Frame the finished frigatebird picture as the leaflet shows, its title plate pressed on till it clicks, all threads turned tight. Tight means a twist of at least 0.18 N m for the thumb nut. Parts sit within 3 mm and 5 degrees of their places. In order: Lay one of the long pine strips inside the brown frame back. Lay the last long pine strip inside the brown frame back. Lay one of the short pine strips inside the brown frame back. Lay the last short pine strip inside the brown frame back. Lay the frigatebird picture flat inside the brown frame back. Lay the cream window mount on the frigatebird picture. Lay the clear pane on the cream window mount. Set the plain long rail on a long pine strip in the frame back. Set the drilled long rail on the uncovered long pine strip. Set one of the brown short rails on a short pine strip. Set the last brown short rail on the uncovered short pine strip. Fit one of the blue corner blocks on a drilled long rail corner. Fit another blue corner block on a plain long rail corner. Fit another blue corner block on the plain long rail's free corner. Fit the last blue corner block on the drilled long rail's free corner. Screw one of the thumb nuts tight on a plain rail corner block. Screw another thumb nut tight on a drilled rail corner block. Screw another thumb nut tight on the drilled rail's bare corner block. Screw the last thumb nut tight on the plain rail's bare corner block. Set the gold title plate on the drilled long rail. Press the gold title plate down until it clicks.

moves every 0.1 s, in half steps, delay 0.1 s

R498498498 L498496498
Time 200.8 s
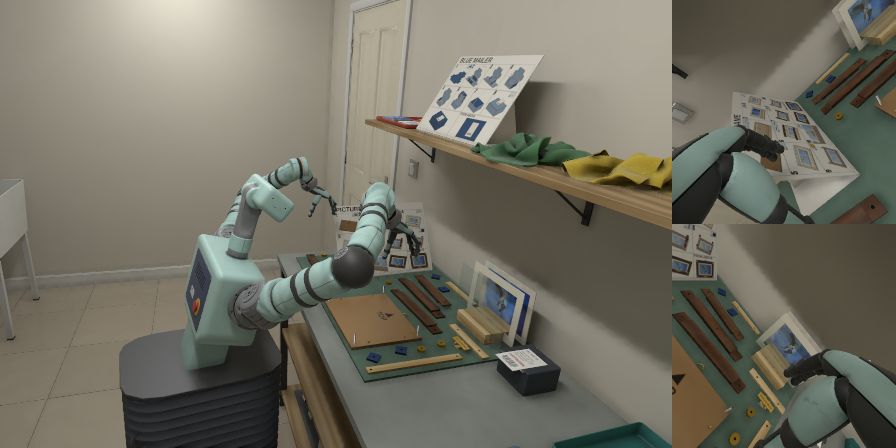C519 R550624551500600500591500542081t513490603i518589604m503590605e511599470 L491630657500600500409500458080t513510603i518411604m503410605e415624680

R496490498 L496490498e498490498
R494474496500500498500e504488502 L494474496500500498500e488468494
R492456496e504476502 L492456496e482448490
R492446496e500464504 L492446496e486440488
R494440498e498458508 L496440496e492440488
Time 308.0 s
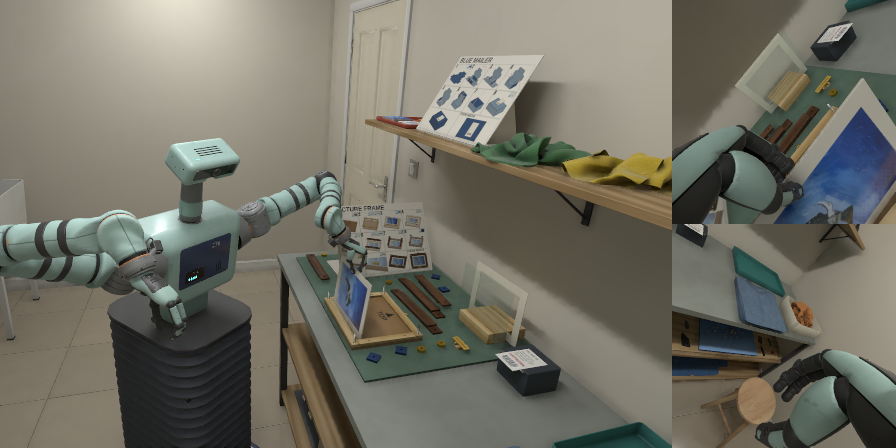C519 R423620435500600500586500449033t513517605i520562605m506562605e330591450 L523651577495600498402495479000t513467604i520455605m505457605e491598648

L566522523492496526500
L564528523494496528500
L562534521494498528500
L558540519492498526500
L552544519492496526500
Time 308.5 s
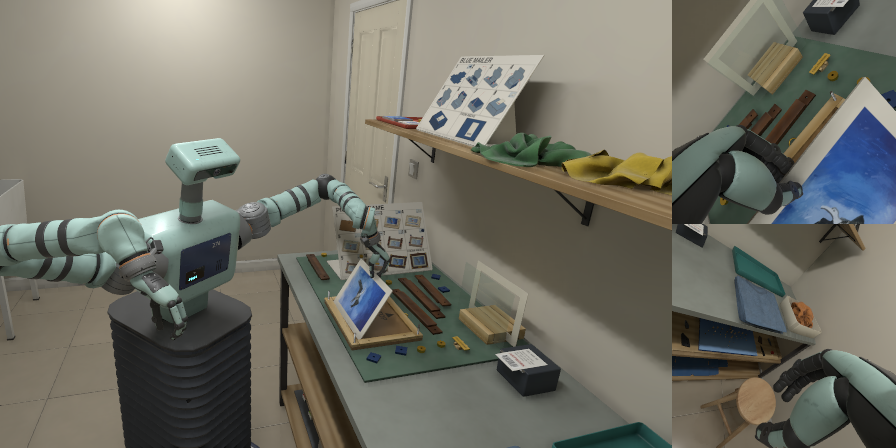C519 R424620435500600500586500449033t513517605i520562605m506562605e330591450 L540659583469595491408468478000t513467604i520455605m505456605e494602646

L548548517494496526500
L544554515494498526500t500492497i499504498m500506498
L538558513494498528500
L534562510492496528500
L528564510492496526500
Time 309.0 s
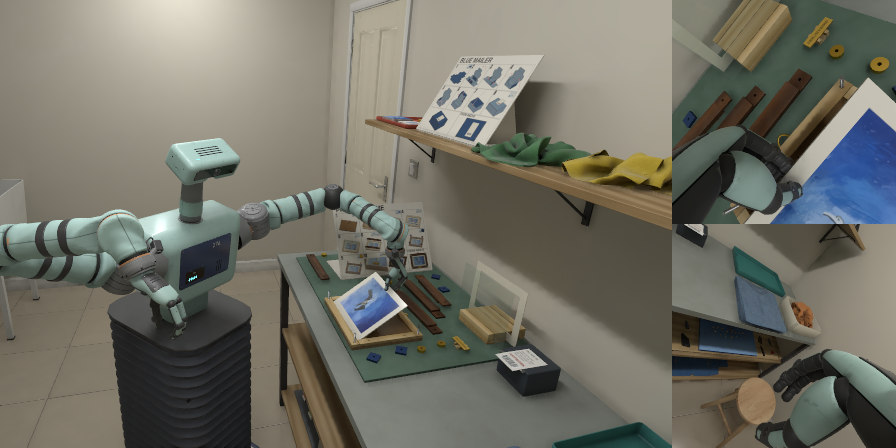C519 R423620435500600500586500449033t513517605i520562605m506562605e330591450 L552674586445582484421443478000t513467604i520454605m506456606e502611636

L520564508494496526500
L514558506496498524500
L508548504496498518500
L502526502498498508500
L498506500
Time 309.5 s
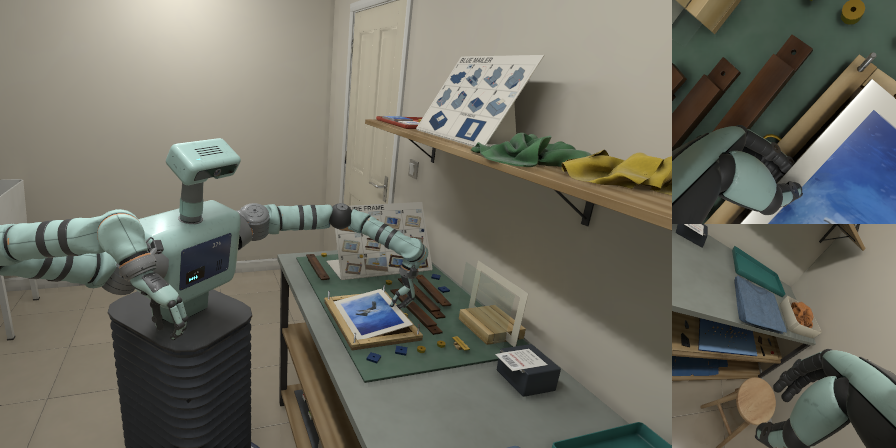C519 R424620435500600500586500449033t513517605i520562605m506562605e330591450 L557689588429567478436426480000t513467603i521454605m506455606e507623625

L498498500500500500500
hold
hold
L496498500502500490500t501494498i499504499m499505497e498484510
L496496500504500482500t500498499i500501499m500501499
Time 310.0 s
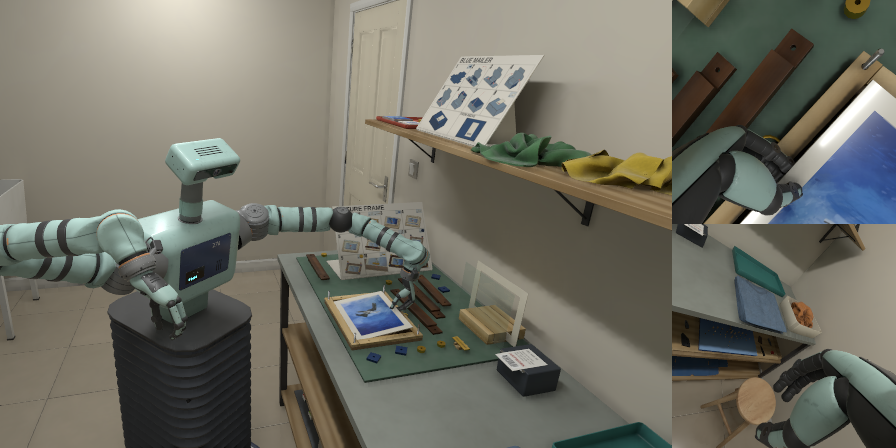C519 R423620435500600500586500449033t513517605i520562605m506562605e330591450 L557689588429567478436426480000t513467604i520454605m506456606e507622625

L496494502508500476500t500501500i500499500m500499500
L496494502508500472500i500499500m500499500
L496494500508500470500t500502500i500499500m500498500
L496494500508500470500t500502500i500499499m500498499
L496492500510500470500t500506500i499496499m500493499
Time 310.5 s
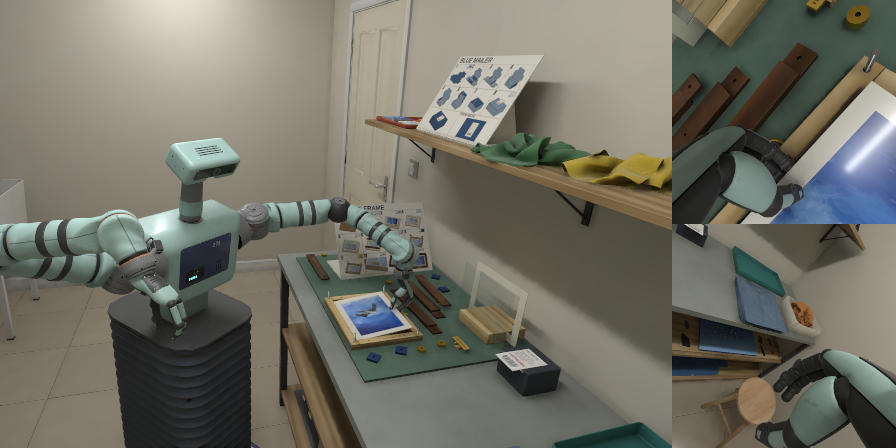C519 R423620435500600500586500449033t513517605i520562605m506562605e330590450 L557690588448584484420445475005t513469604i521450606m506453607e504615634

L494494500508500470500t500513500i500490499m500486498
L494496500506500476500t500515500i499490499m499486498
L496494500504500484500t500510501m499491499
L498496500502500492500t500501501i499496500m500498500
Li499500501m500502501
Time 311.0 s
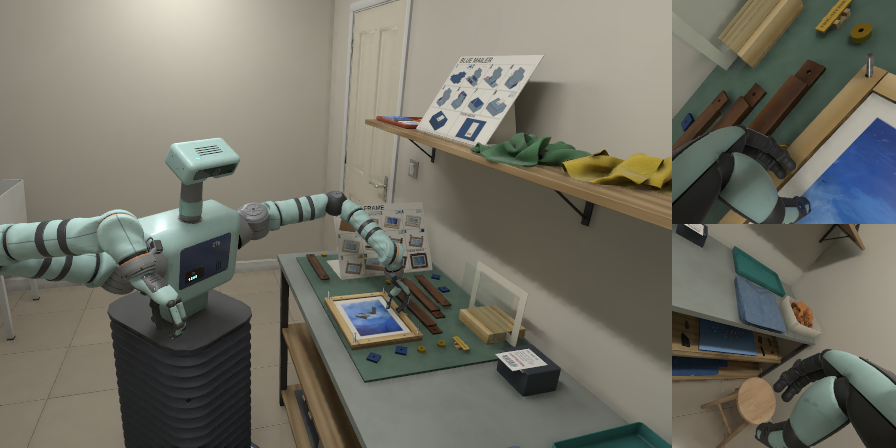C519 R423620435500600500586500449033t513517605i520562605m506562605e330590450 L557689588467594489410465472032t513484604i520440604m505438605e502612637

Li500502501
Lt500498500m500502500
Li500502500
Li500501500
L498498500
L494500498
L492498498
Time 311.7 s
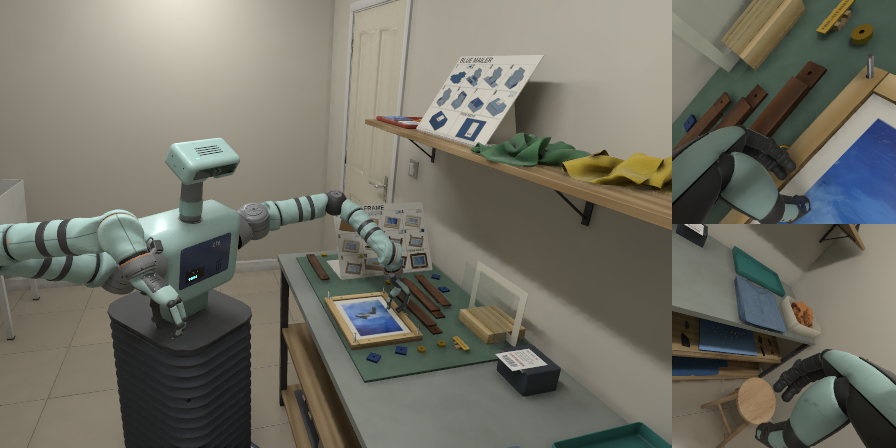C519 R423620435500600500586500449033t513517605i520562605m506562605e330590450 L557689588467594489410465472026t513480605i520442605m505441605e502612637

L492490500
L494480500
L496468500
L498464502
L498474502
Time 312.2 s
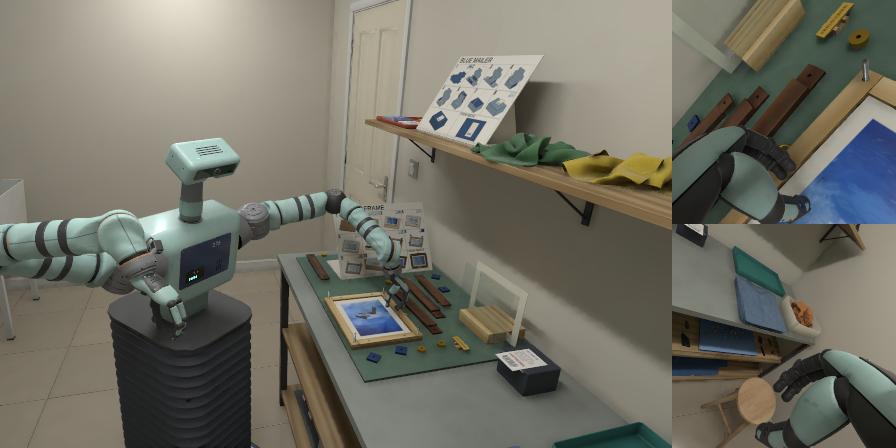C519 R423620435500600500586500449033t513517605i520562605m506562605e330590450 L556685588467594490410465472026t513480605i520442605m505441605e501610639

L498488500i500499500
hold
hold
L502470506500498498500t500499500
L508442516502498496500t500495499i500502500m500502500
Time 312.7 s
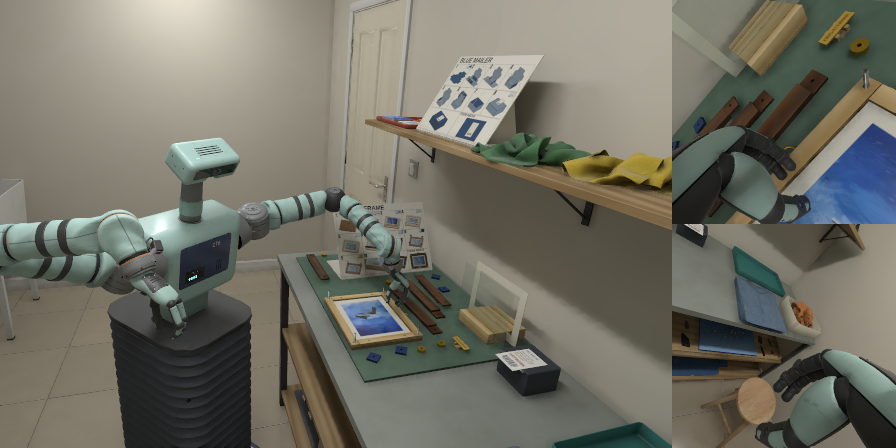C519 R424620435500600500586500449033t513517605i520562605m506562605e330590450 L556682588467594490410465472026t513480605i520441605m505441605e500609639

L521436538506494490500t500499500i500501500m500501500
L535442561508488486500m500501500
L545448573510486484500
L549454579512484482500
L549458579512484480500
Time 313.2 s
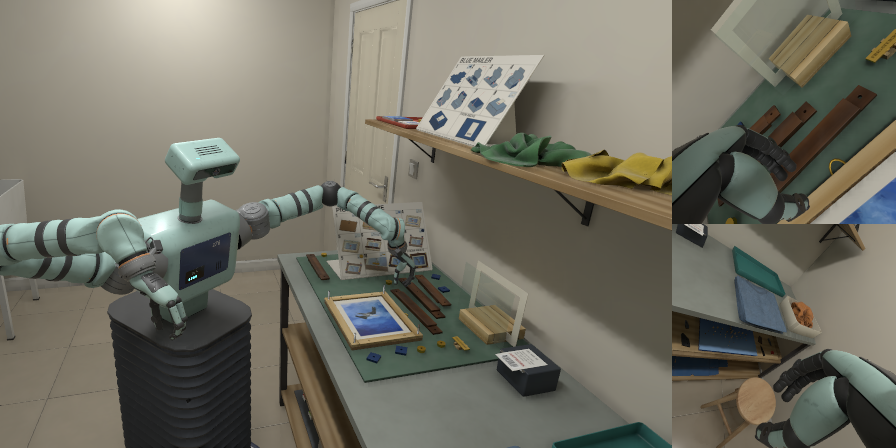C519 R423620435500600500586500449033t513517605i520562605m506562605e330590450 L565667602479597493410478462024t513479605i520442605m505442605e496605644

L549456579510486480500
L547456579510486480500
L547456579512484480500
L549456577512484480500
L549456577512486480500e504496492
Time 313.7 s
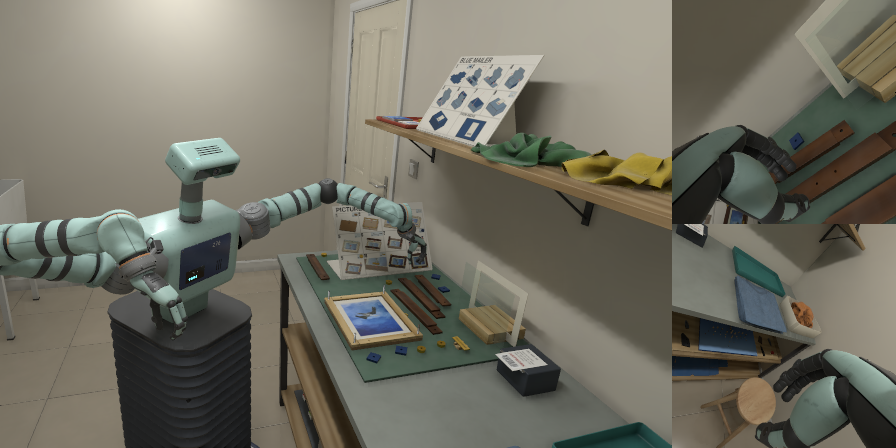C519 R423620435500600500586500449033t513517605i520562605m506562605e330590450 L579656624497600502415498448024t513479605i520442605m505442605e495604646

L549458577512486480500e506496488
L549456577510484480500
L547456577510484480500
L545458573512486482500
L537466561510488484500
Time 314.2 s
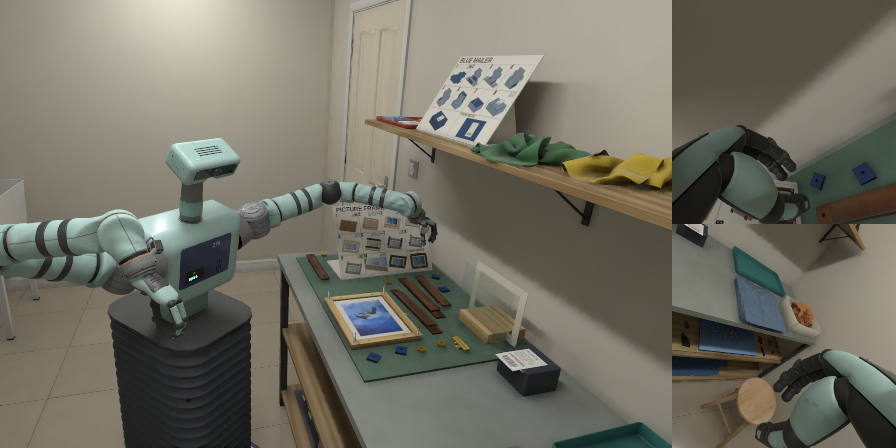C519 R423620435500600500586500449033t513517605i520562605m506562605e330591450 L594645645513598512425517437024t513479605i520442605m505442605e498605642

L527474542508492488500
L514484522504496492500
hold
L498498500502500498500
hold
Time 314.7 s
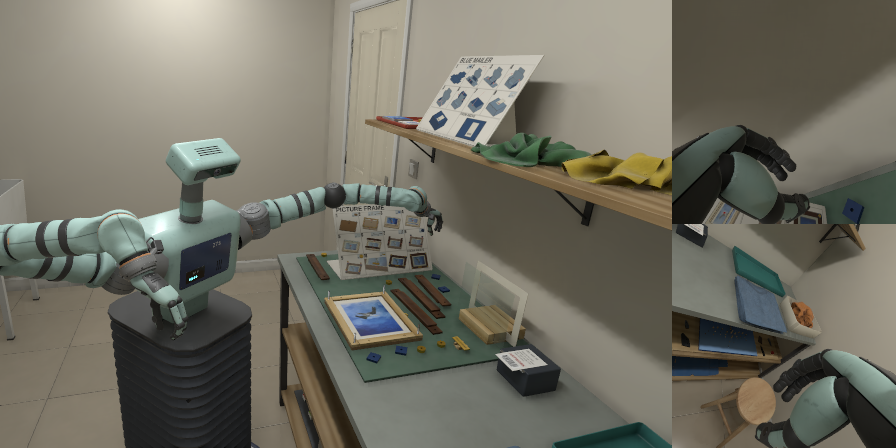C519 R424620435500600500586500449033t513517605i520562605m506562605e330591450 L599640654519597517430525434024t513479605i520442605m505442605e500606639

hold
hold
hold
L496496498
hold
hold
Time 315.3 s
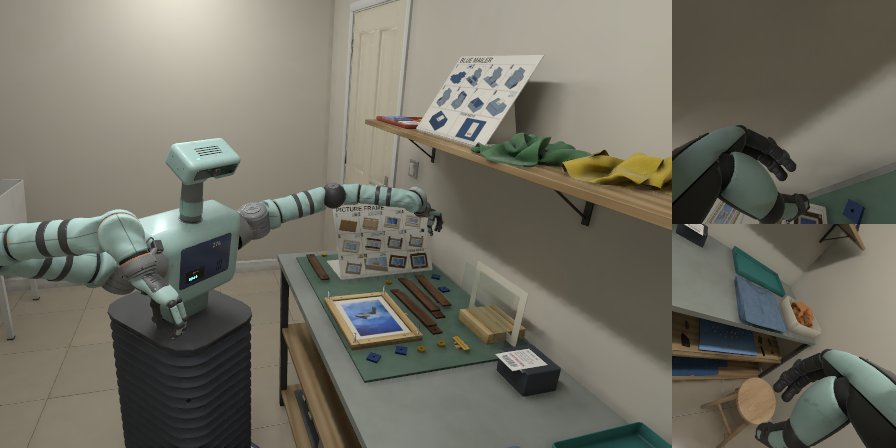C519 R424620435500600500586500449033t513517605i520562605m506562605e330591450 L599641653519597518430526434024t513479605i520442605m505442605e500606639

L498496500
hold
hold
B500502496
B500507485
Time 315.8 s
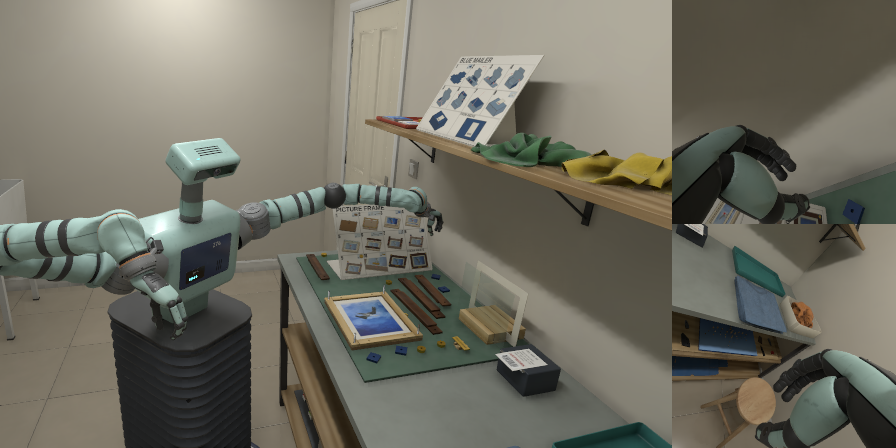C519 R423620435500600500586500448033t513517605i520562605m506562605e330591451 L600640652519597518429526434024t513479605i520442605m505442605e500606638

B500515470
B501523455
B501529444
B501533436
B502535431
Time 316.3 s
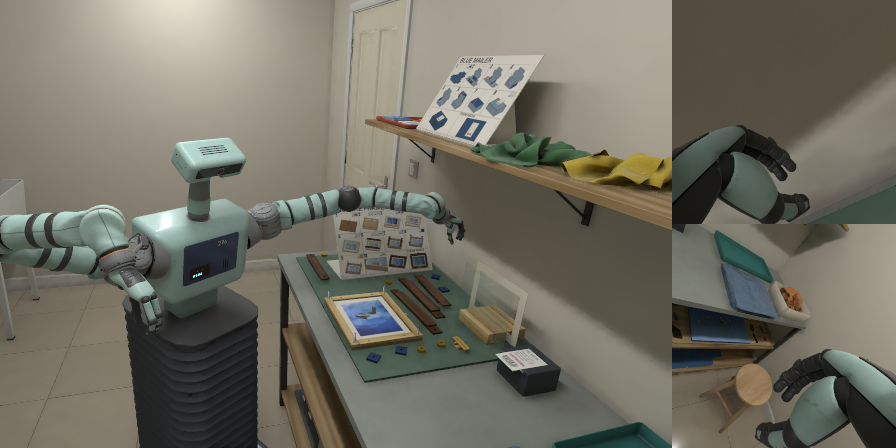C519 R407620441500600500575500434033t513517605i520562605m506562605e318591473 L620641624522597514419526448024t513479605i520442605m505442605e519606627

B502535431
B502532436
B502528445
B501522456
B500515470
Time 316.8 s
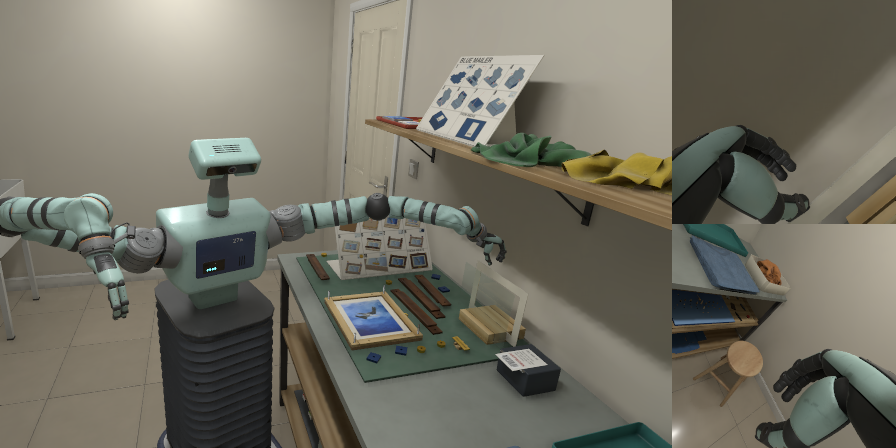C519 R390620452500600500558500419033t513517605i520562605m506562605e310591503 L638641583524597509409526467024t513479605i520442605m505442605e540606609

L492492500 B500507486
hold
hold
hold
hold
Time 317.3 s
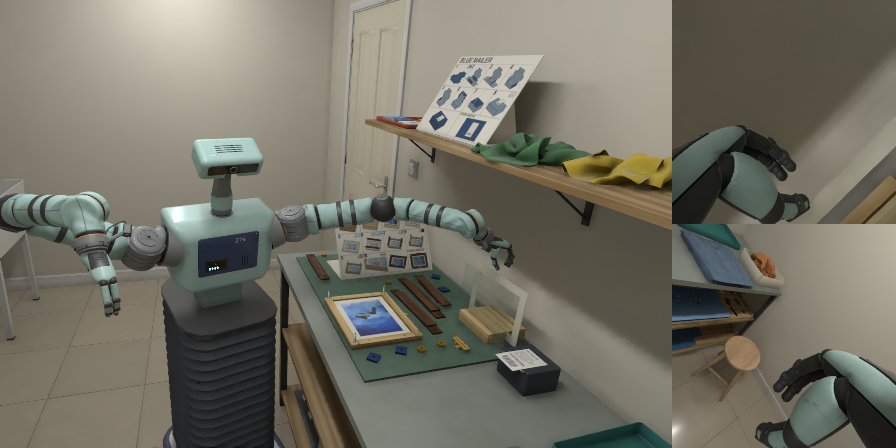C519 R387620453500600500556500417033t513517605i520562605m506562605e309591506 L638640578525597508408526469024t513479605i520442605m505442605e542606606

hold
hold
hold
hold
L496518498
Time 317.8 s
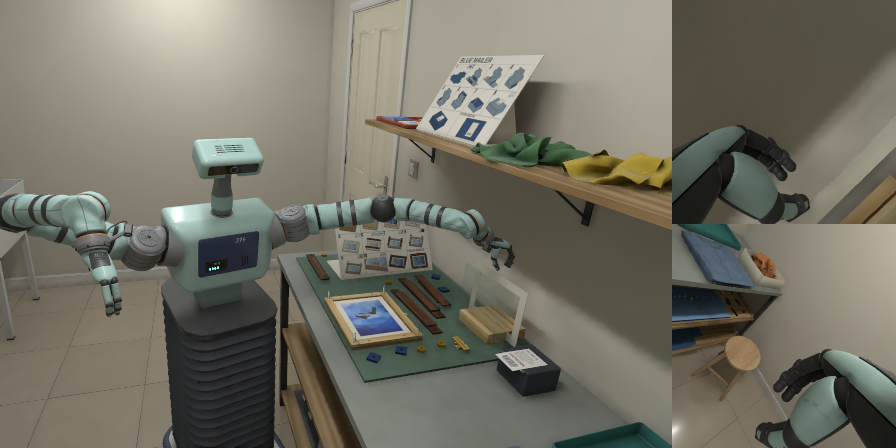C519 R388620454500600500556500417033t513517605i520562605m506562605e309591506 L638641578525597508408526469024t513479605i520442605m505442605e542606607

L498542496
L498546496
L498540500
L498522502
hold
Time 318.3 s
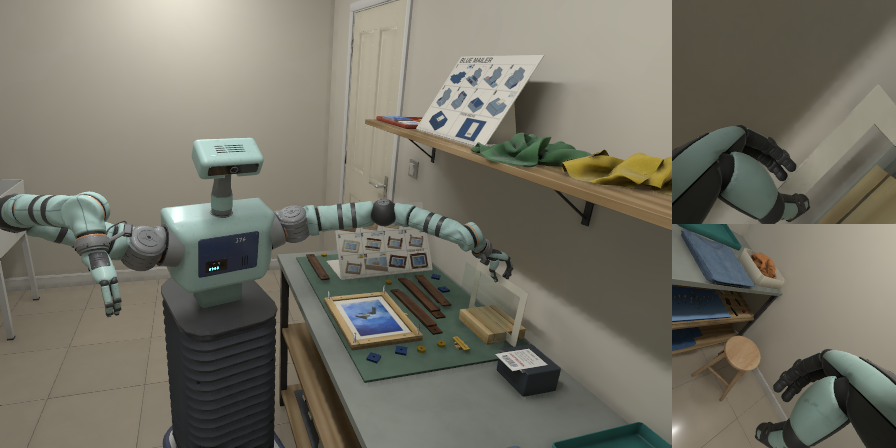C519 R388620454500600500556500417033t513517605i520562605m506562605e309591506 L639651577525597508408526469024t513479605i520442605m505442605e542610606

hold
hold
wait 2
Lt500495500i500505500m500504500
hold
Lt500495500i500505500m500505500
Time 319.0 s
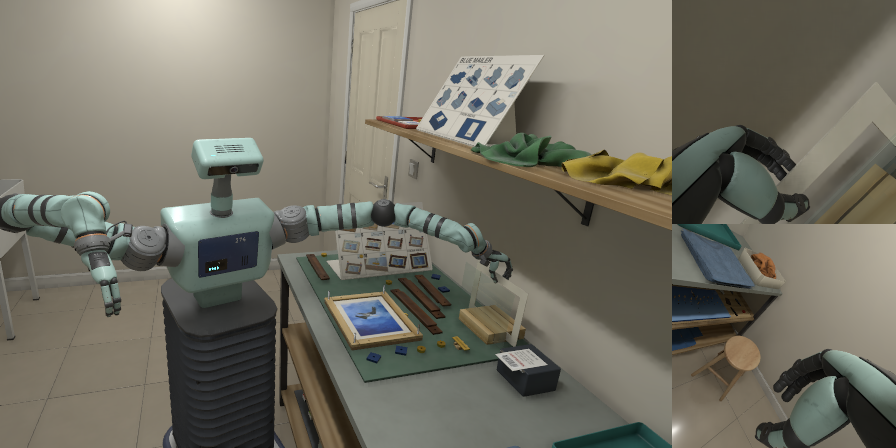C519 R388620454500600500556500417033t513517605i520562605m506562605e309591506 L638651577525597508408526469020t513477605i520444605m505444605e542610606

Lt500495500i500505500m500505500
Lt500495500i500505500m500505500
Lt500495500i500505500m500505500
Lt500495500i500506500m500505500
Lt500495500i500506500m500505500
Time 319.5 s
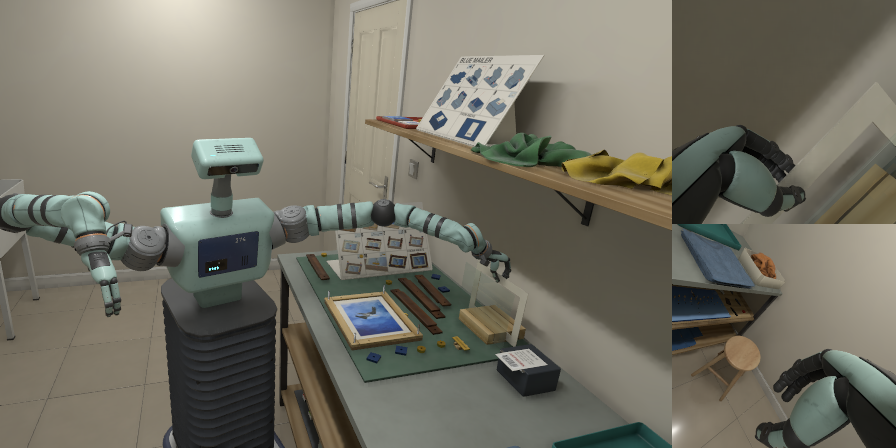C519 R388620454500600500556500417033t513517605i520562605m506562605e309591506 L638651577525597508408526469006t513470605i520452606m505451605e542610606

Lt500495500i500506500m500505500
Lm500505500
Lt500494497i499504498m500502498
Lt501487495i498506497m500504497
Lt502482492i497508496m499505496
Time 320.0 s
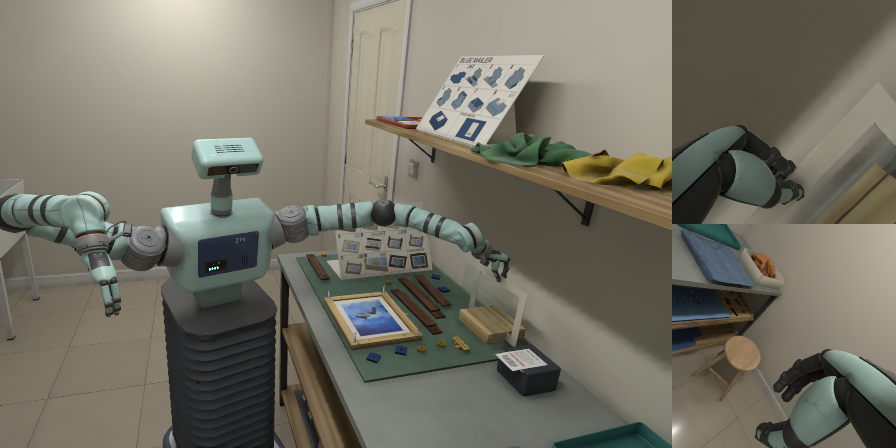C519 R387620454500600500556500417033t513517605i520562605m506562605e309591506 L638651577525597508408526469000t513467605i520456606m505456605e542610606

hold
Lm499507497
Lt502485494i498509497
Li499509496
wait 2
L498480502
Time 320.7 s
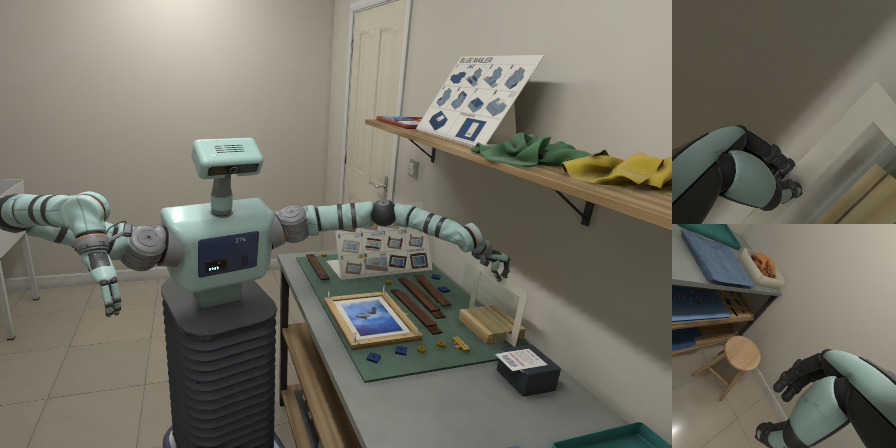C519 R388620454500600500556500417033t513517605i520562605m506562605e309591506 L638651577524597508408526469000t513465604i521456605m505456605e542610606

L498462502
L496450500
L496446500
L498452502
L498462502
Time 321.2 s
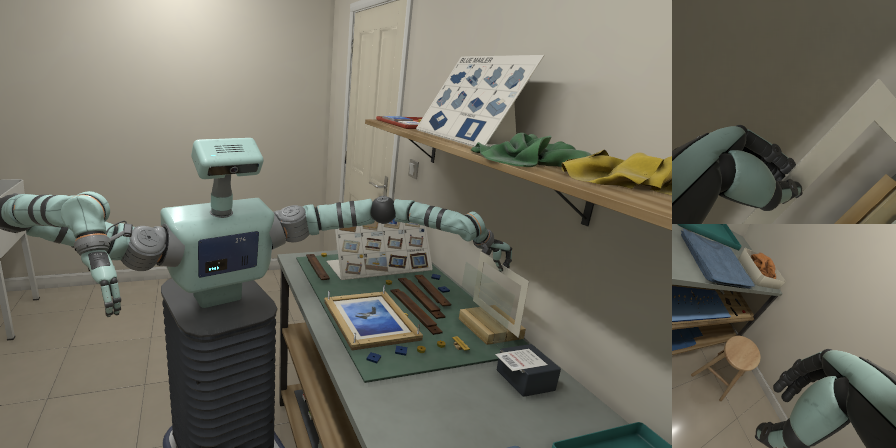C519 R387620454500600500556500417033t513517605i520562605m506562605e309591506 L638640577524597508408526469000t513466604i521457605m505455605e542606606

L498478500
hold
L496496502
hold
hold
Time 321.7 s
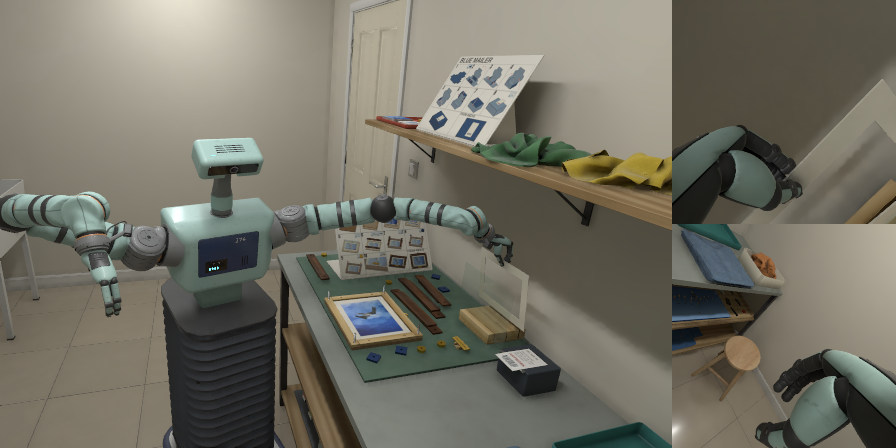C519 R388620454500600500556500417033t513517605i520562605m506562605e309591506 L638638577525597508408526469000t513466604i521457605m505455605e542606605

hold
hold
L500496504
L502496506
hold
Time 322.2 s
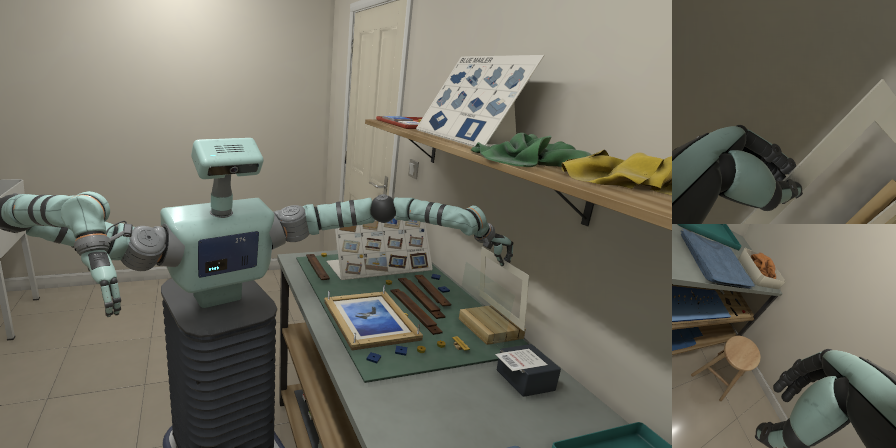C519 R388620454500600500556500417033t513517605i520562605m506562605e309591506 L639638578525597508408526469000t513466604i521457605m505455605e542606605

hold
hold
hold
hold
L496496504
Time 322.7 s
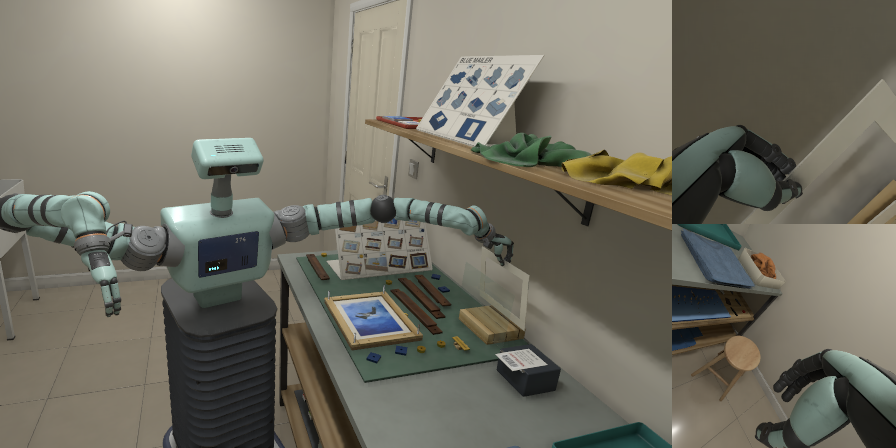C519 R388620454500600500556500417033t513517605i520562605m506562605e309591506 L639638578525597508408526469000t513466604i521457605m505455605e542606605

hold
hold
hold
B500498504
B500492515
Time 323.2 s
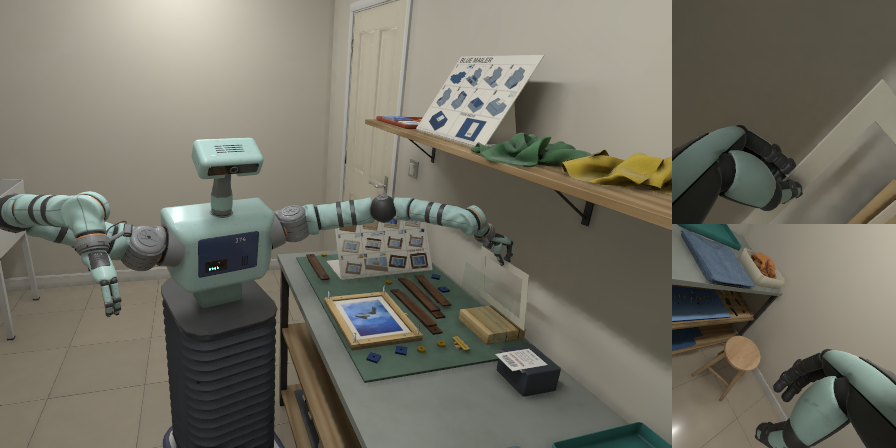C519 R388620453500600500557500418033t513517605i520562605m506562605e309591506 L639638579524597508409526469000t513466604i521457605m505455605e541606606

B500484530
B500477545
B501471557
B502466565
B502464568
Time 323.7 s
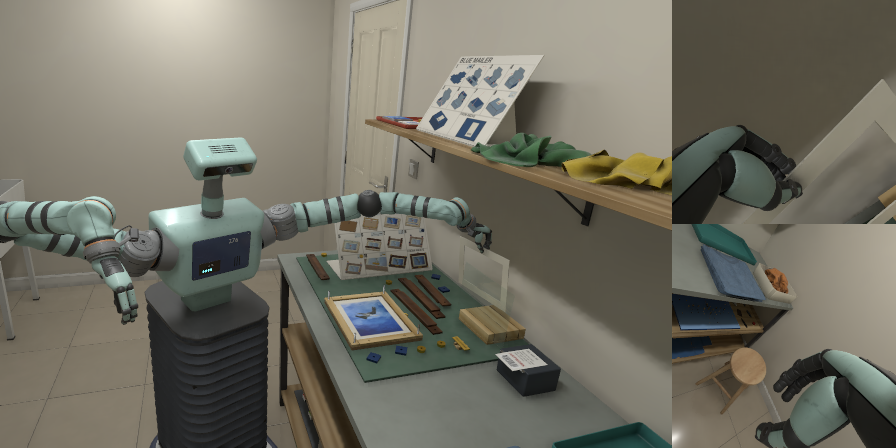C519 R401620444500600500570500429033t513517605i520562605m506562605e315590482 L626637612523597513416526453000t513466604i521457605m505455605e525606622

Lt503484494i497509497m500508496 B501465568
B501468564
B501472555
B501478543
B500485529
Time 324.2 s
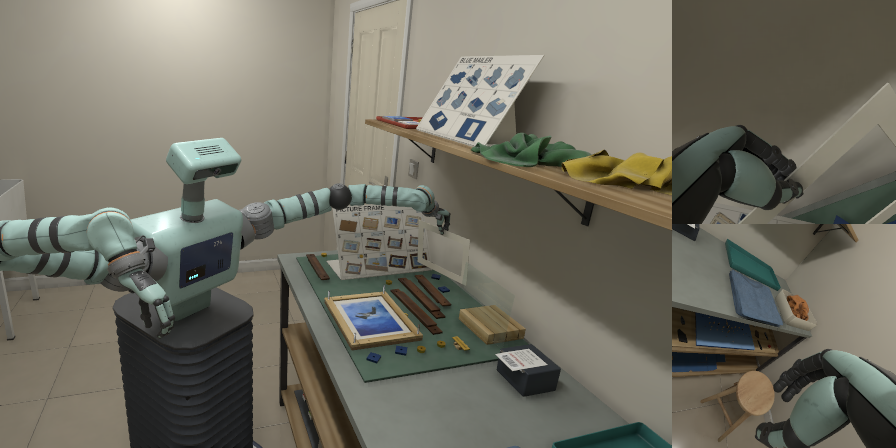C519 R420620436500600500584500446033t513517605i520562605m506562605e328591453 L602637649520597517428526436000t513466605i521457605m506456605e502606637

B500493513
hold
hold
hold
hold
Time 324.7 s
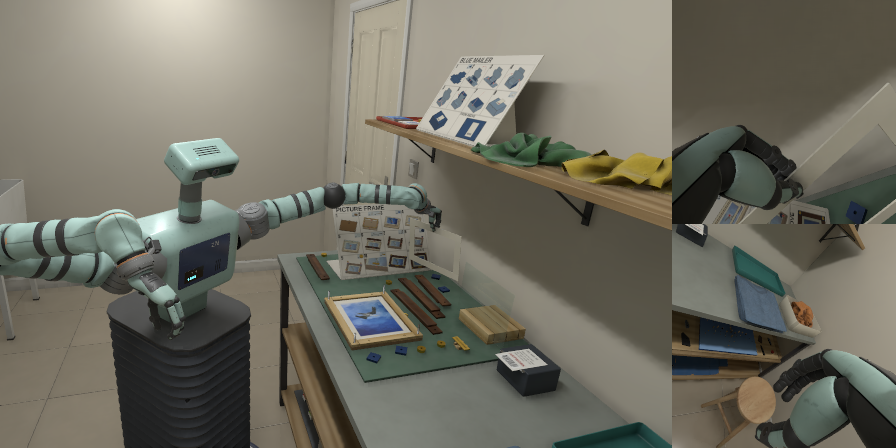C519 R423620436500600500586500448033t513517605i520562605m506562605e329591451 L599638653519597518429526434000t513466605i521457605m506456605e499606638

hold
L474494478500504502500
L453496457498508504500
L435496441496510504500
L425496431496512506500
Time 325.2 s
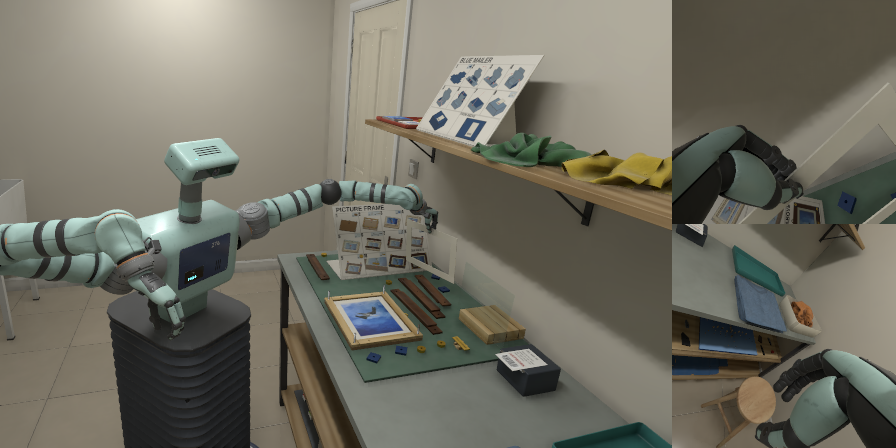C519 R422620435500600500586500448033t513517605i520562605m506562605e329591451 L591638645518597516426524437000t513466605i521457605m506456605e493603646

L421494425496512508500
L421496423494512508500
L421496423494512508500
L421496423496512508500
L421496425496514508500t503483493m498507496
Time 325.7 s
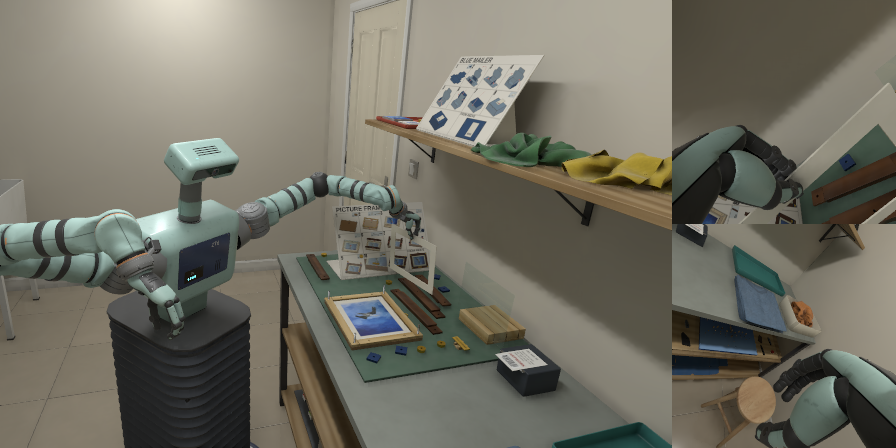C519 R422620435500600500586500448033t513517605i520562605m506562605e329591450 L570638624514598511418518446000t513466605i521457605m506456605e486600654

L419496425494514510500
L419496425496512510500
L421496423496512508500
L423496423496514508500
L421498423496514510500
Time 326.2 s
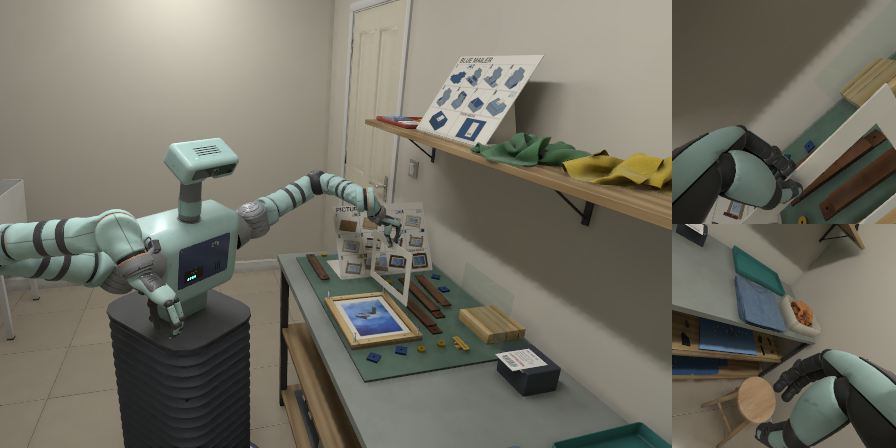C519 R422620435500600500586500448033t513517605i520562605m506562605e329591450 L549638603509599506411510456000t513466605i521457605m505456605e485598655

L421498423494512508500e512484480
L421498425494512508500e516484474
L421496425496512508500
L423496427496512508500
L437496439496512508500
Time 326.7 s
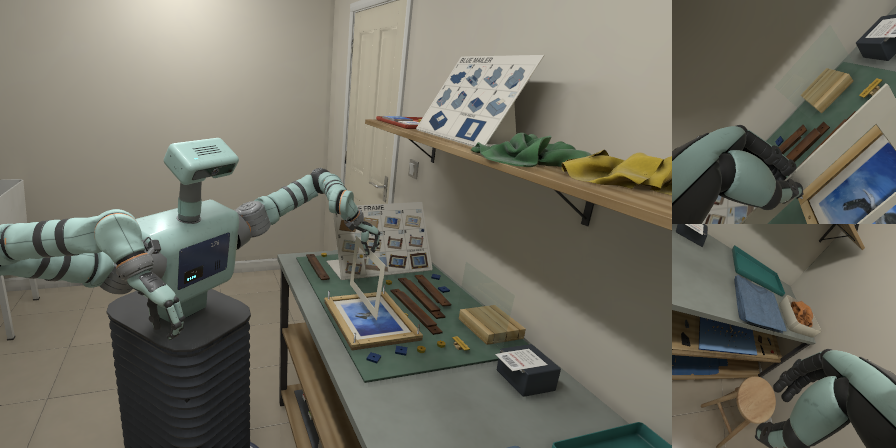C519 R422620435500600500586500448033t513517605i520562605m506562605e329591450 L528638583503600501406503466000t513466605i521457605m505456605e489595648

L453498455498508506500
L472496476498504504500
hold
hold
hold
